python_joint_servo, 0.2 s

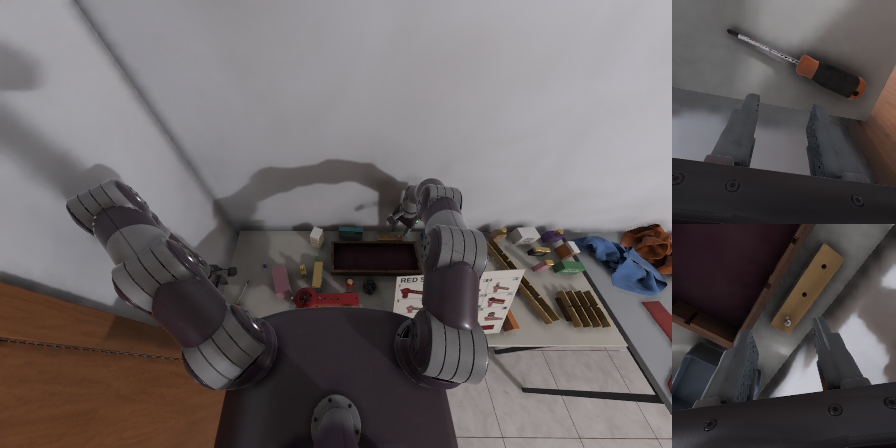R joints 11 68 27 46 1 40 36, 554 -282 879, 0 1 -100, 74 68 0, 50. L joints 46 57 11 115 -3 -3 47, 279 417 897, 0 0 -100, -100 0 0, 44. Torso joints 856. Base. Head 0 56. Camera 15 1 1720, 56 0 -83, 0 -100 0
right.servo_j([0.191, 1.190, 0.469, 0.794, 0.012, 0.689, 0.626])
right.gripper.move(0.050)
left.servo_j([0.811, 1.000, 0.185, 2.009, -0.050, -0.054, 0.813])
left.gripper.move(0.044)
torso.move(0.856)
base.move(0.000, 0.000, 0.000)
head.move(-0.001, 0.978)

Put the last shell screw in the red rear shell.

right.servo_j([0.209, 1.283, 0.395, 0.707, -0.002, 0.757, 0.585])
left.servo_j([0.812, 1.001, 0.185, 2.007, -0.047, -0.053, 0.810])
